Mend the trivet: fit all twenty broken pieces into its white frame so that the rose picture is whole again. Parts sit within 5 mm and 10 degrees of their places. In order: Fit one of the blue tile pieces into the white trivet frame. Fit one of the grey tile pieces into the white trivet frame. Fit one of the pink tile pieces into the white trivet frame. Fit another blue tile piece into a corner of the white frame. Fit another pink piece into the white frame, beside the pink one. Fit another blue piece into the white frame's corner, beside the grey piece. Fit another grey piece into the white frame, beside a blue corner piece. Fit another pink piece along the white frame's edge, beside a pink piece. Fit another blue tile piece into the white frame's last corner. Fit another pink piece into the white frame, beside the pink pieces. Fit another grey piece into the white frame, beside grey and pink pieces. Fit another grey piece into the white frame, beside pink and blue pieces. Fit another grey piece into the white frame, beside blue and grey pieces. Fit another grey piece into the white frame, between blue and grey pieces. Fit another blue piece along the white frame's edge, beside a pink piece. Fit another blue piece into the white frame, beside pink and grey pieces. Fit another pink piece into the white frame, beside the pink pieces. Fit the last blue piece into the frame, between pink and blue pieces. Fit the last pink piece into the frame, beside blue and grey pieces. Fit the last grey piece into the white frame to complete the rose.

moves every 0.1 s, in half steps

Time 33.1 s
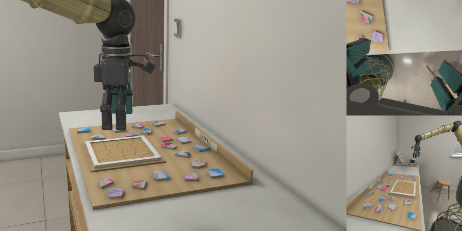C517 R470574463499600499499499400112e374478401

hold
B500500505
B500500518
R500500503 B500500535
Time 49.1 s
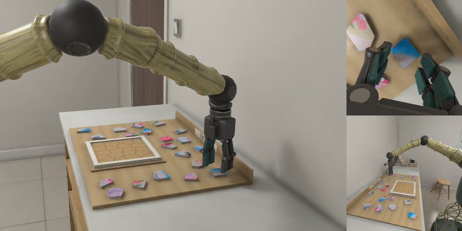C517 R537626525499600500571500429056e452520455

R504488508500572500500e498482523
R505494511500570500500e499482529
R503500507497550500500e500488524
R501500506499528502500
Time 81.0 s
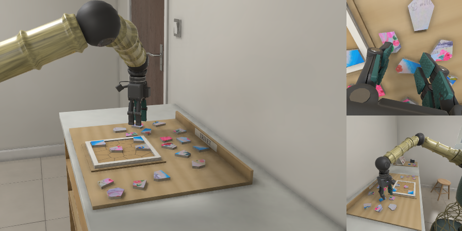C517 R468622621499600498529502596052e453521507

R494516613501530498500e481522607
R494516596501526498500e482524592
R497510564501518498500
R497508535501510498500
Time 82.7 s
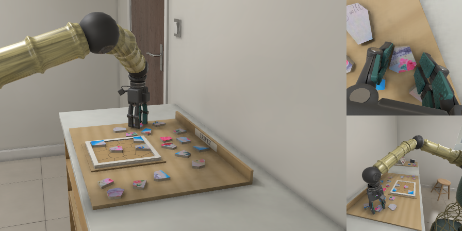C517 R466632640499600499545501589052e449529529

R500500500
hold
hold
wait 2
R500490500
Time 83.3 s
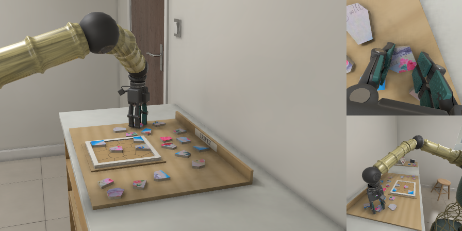C517 R466632640499600499545501589044e449529529

R498476499e500492493
R498462496500506500500e498482489
R498456489500514500500e496472485
R496458471500536500500e494458474
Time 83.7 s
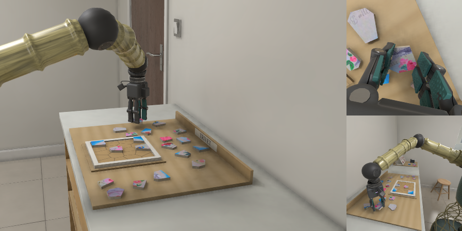C517 R466625639499600499549501587044e448525527

R495468452500560500500e492448463
R492482435500580500500e489442456
R489494429500592500500e486440454
R488500426499598502500e482440456
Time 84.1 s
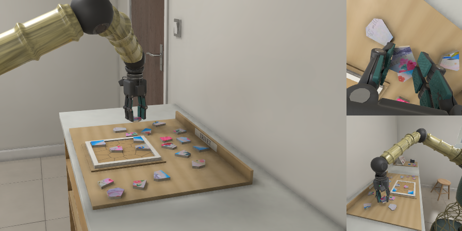C517 R465621626500600500588500548044e446513518

R490500424499600502500e478440462
R490500424499600502500e474438464
R488500426497598500500e469438471
R488498426497598500500e464436475
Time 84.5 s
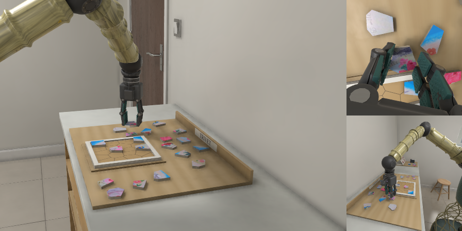C517 R463621610500600500597500477044e441499510

R490500424500598500500e459436478
R490502424500600500500e455438483
R490504424499600502500e455442491
R490508427497598500500e454444499
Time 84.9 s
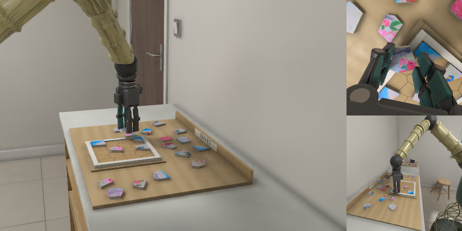C517 R461621593500600500556500417044e432486506

R490510427497596500500
R489512431500590500500
R493510441500578500500
R496508461497552500500
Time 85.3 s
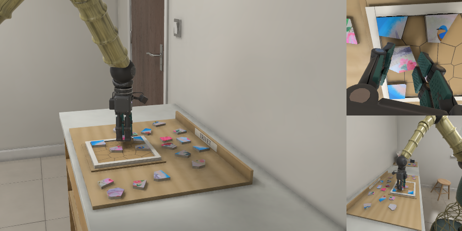C517 R459624579500600500493500400044e422476507

R497508480497528500500e490492508
R499504494e497498500
R500500497500502500500
hold
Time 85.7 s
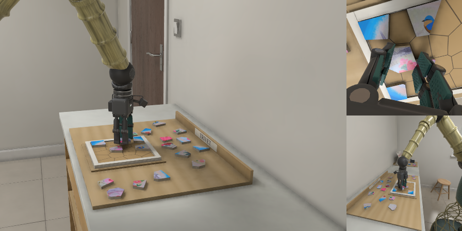C517 R459625576500600499481499402044e420475508

hold
R500504500
R500506500
R500508500
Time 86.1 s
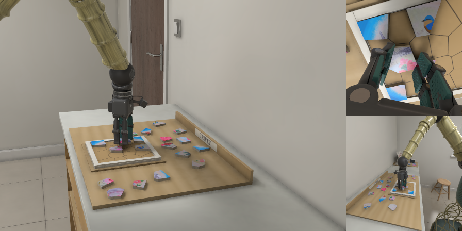C517 R459625576500600499481499402044e421475508

R500508500
R500508500
R499506502
hold
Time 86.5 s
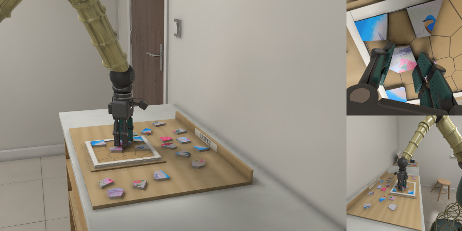C517 R459627576500600499481499402044e421476509

hold
hold
R500500500500500500512
hold
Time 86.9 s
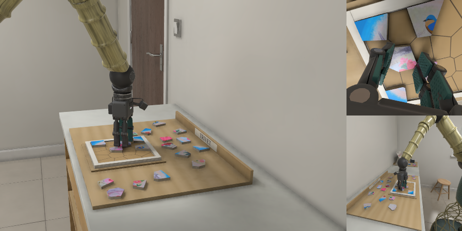C517 R459627576500600499481499402054e421476510

hold
hold
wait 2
R500492500
R502484501
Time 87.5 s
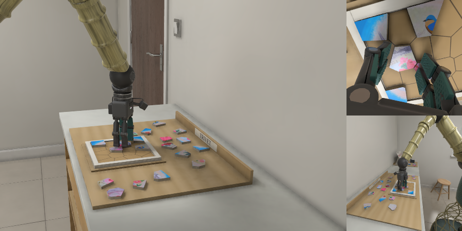C517 R459627576500600499481499402057e421476509

R507476500
R518472498500502500489
R550474498500506500500
R582482499500510500500e528522481
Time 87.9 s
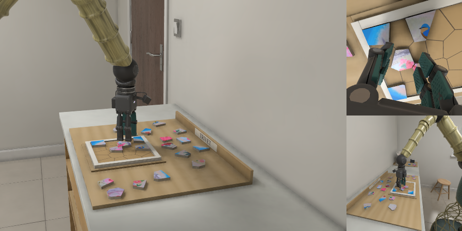C517 R464621576500600499479499402046e421475506

R609492498500514500500e543538484
R624498497500516500500e549548493
R630502499501516498500e552556500
R632506500501516498500e550560506
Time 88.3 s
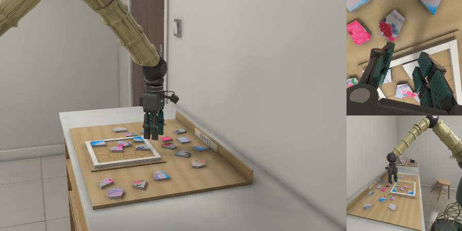C517 R489620576499600499468499405046e431485504

R633512498501516498500e551566511
R630514496501516498500e550572516
R619516498500514497500e545572517
R603514499500512497500
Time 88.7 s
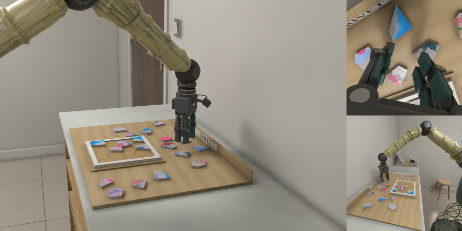C517 R517623576499600499458499409046e442501507

R570510501500510497500
R536508501
R512502501
R503500502501500498500
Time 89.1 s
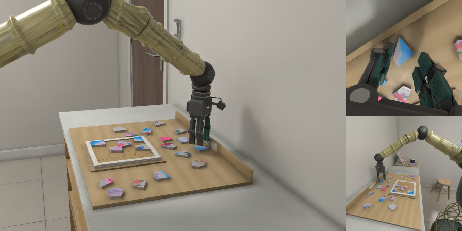C517 R527625576499600499454499411046e446508509

hold
hold
hold
hold
hold
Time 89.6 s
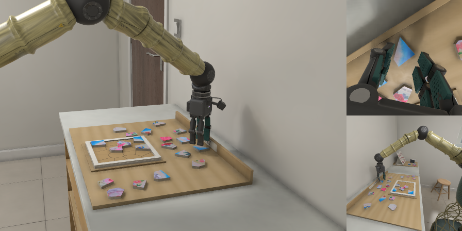C517 R527625576500600499454499411046e446508509

R497498500
hold
hold
hold
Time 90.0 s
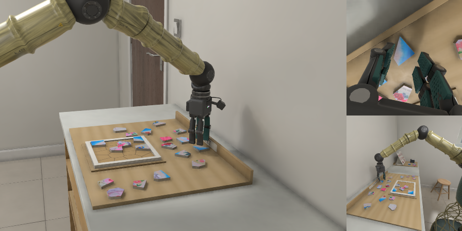C517 R527625576500600499454499411046e446507509

R500508500
R500516500
R500524500
R502526501
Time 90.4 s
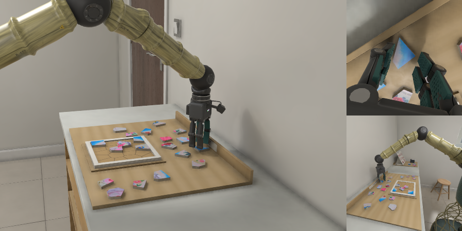C517 R527629576500600499454499411046e446509510

R500522500
R500516500
hold
hold
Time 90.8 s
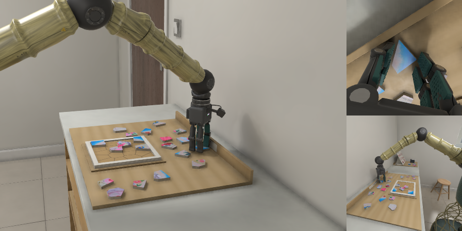C517 R527631576500600499454499411046e447511511

R499500502500502500489
hold
hold
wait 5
R500500497
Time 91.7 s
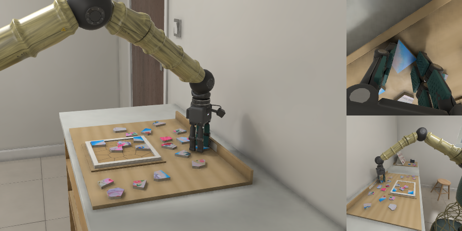C517 R527632576500600500453500412038e447511511

hold
hold
hold
R499490502
R499478502500498500500
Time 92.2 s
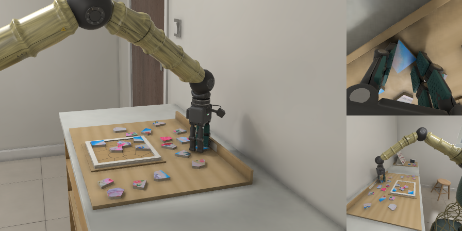C517 R527631576500600500453499412038e447510511

R494464498500494500500
R484456491500486500500e490470476
R459458478500464500500e485456452
R431470466500440500500e481448433
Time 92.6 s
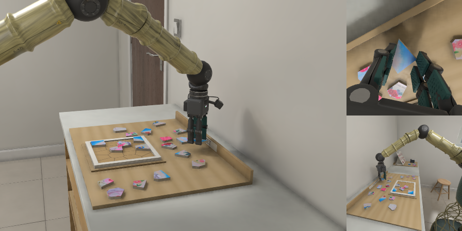C517 R524624575500600499461499408038e444504505

R409486456500420500500e480450417
R396498449499408502500e482458407
R391508446499404502500e486470402
R391512446499404502500e487480403
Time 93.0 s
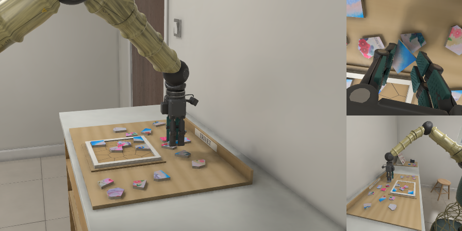C517 R502622563501600500529499404038e440494486

R398514450499412502500e488488413
R414512459499424502500e490496427
R442510471499448502500
R469506485499470502500
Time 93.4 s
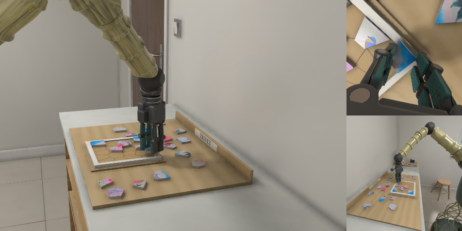C517 R484625554501600500574499433038e438492471

R489504495
R496502499
hold
hold
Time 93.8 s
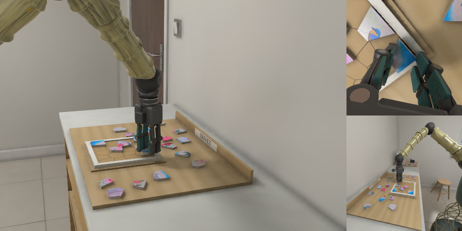C517 R483625553500600499578499437038e438492470

R500504500
R500508500
R500510500
R500512500
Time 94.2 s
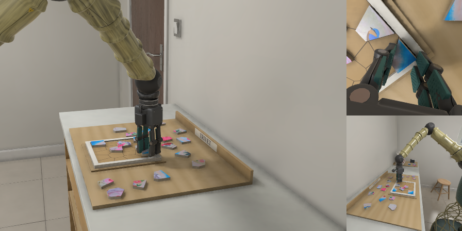C517 R483627553500600499578500437038e439493470

R499510502
R499506502
R500502500
hold
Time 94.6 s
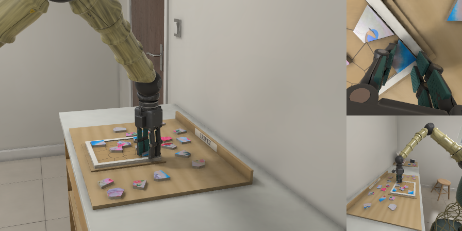C517 R483628553500600499578499437038e439493471

hold
hold
R499500502500498500510
R500500500500498500505
R500500500
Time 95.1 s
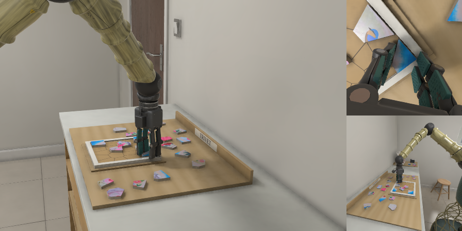C517 R483628553500600499578500438044e439493471

hold
hold
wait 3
R500490500
R500482500
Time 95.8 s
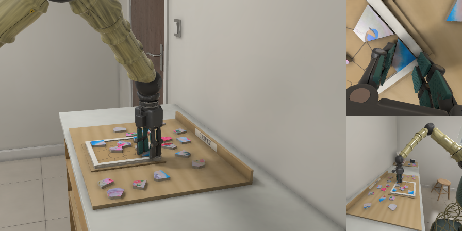C517 R483627553500600499578500438043e439493471

R506472499500498500500
R518470495500492500507
R551474490500478500500e513524468
R585484479499464502500
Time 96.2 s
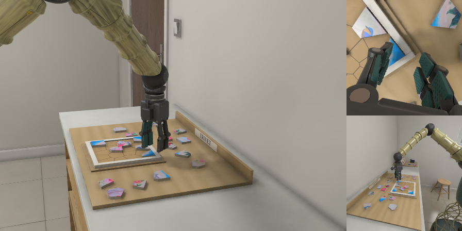C517 R490621551500600499585500447050e439494467

R614502470499452502500
R628512470500446500500
R623514471501448498500e542578485
R607514473501454498500
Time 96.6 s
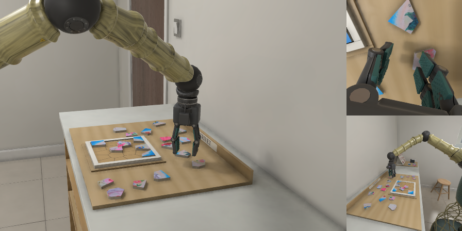C517 R516623545499600499598501482050e448509462

R573512480501468498500
R539508493501482498500
R513504499
hold
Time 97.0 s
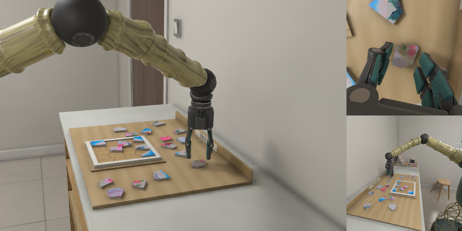C517 R524625544499600500600501494050e451516462

R500500500
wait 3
R499498502
hold
R499498502
hold
hold
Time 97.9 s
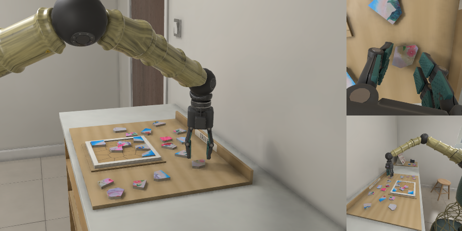C517 R524625544499600500600501494050e451516463

hold
R499508502
R499516502498498499500
R500524500
R500526500500500500500
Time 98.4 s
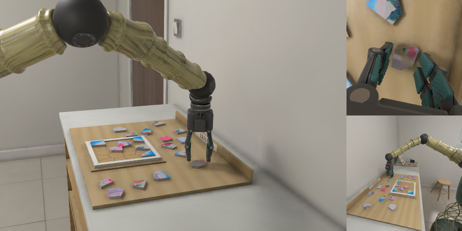C517 R524628544500600499600500495050e452517464

R500522500
R500514500
R499506502
hold
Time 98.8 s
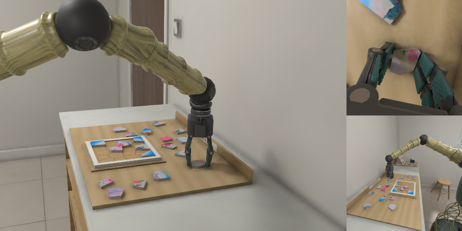C517 R524632544499600499600501494050e453518464

hold
R500498500500500500489
hold
hold
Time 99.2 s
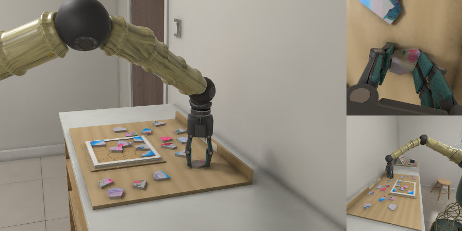C517 R524632544499600499600501494047e453518464

hold
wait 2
R499488502
R497476500e496494492
R492464501500494500500e492488487
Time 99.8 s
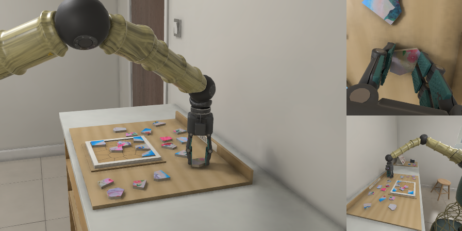C517 R524630544499600499600501494043e452517463

R484458501500484500500e489482485
R459460506500460500500e486478475
R433470512500434500500e484482464
R411482516500412500500e485490458
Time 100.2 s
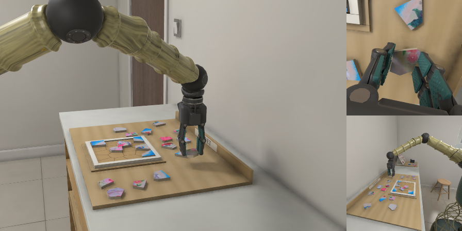C517 R516622545500600499597500523043e449513458

R399496515499400502500e488498455
R394502516499394502500e490502459
R392506517500394503500e492508463
R392508517500394503500e496512468
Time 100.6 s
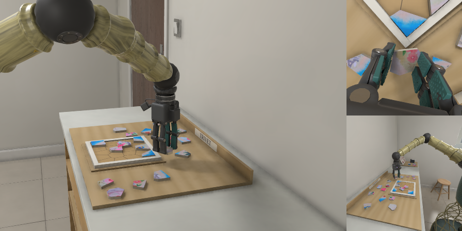C517 R493622548500600499554501584043e447513449

R394512516499394502500e498514472
R402514514499402502500e501514481
R415514513500416503500e502512487
R441510510500444503500e502508494
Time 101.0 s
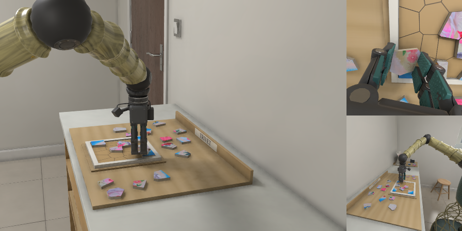C517 R473624551500600499485501599043e447515445

R469508505500470500500e502506497
R489502502500488500500
R497500500
hold
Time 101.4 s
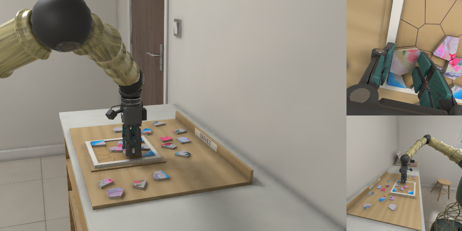C517 R468625551500600499472501596043e447516444

hold
hold
hold
R500500500
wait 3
R500502500
R500506500
R502512501
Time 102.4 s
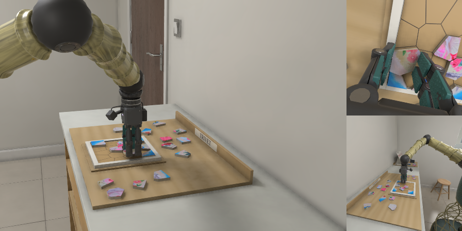C517 R469626551500600499472501596043e447516444

R502514501
R500510500
R497506500
hold
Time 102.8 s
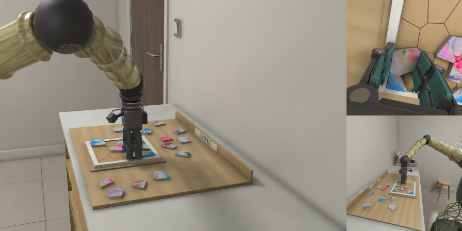C517 R469628551500600499472501596043e448517445

R499502502
hold
R500500500
R500500500500500500510
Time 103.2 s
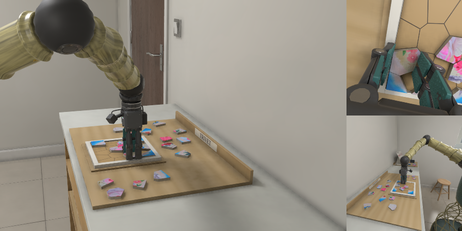C517 R469628551500600499472501596043e448517445

R500500500500500500505
hold
hold
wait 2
R500490500
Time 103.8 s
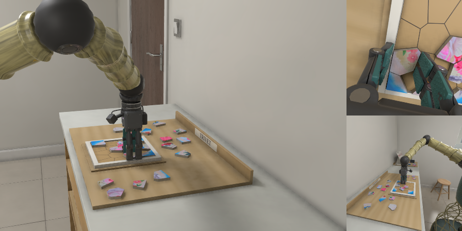C517 R469629551500600499472501596048e448517445

R499482502
R505472506500504500500
R516468516500510500503
R540472540500528500500e508492537
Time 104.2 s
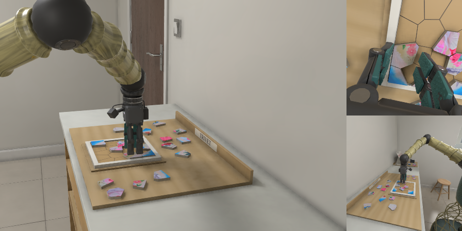C517 R470623552500600499475501597050e447515446

R563484566500546500500e520498573
R587500588499560502500e528504603
R599510599500568500500e530510621
R596514597501566498500e526518616
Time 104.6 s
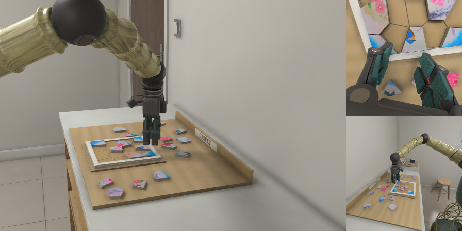C517 R487622570499600499516502599051e452515466

R582514582501558498500e521522603
R556512556501540498500
R530508531501522498500
R512504511500510497500
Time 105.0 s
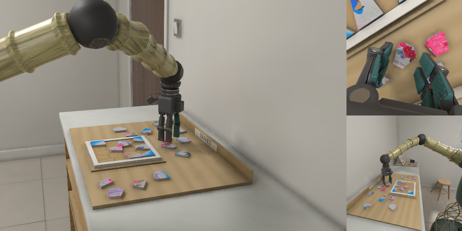C517 R500625583498600499546502589051e454519482

hold
R500500500501500498500
hold
R498502499
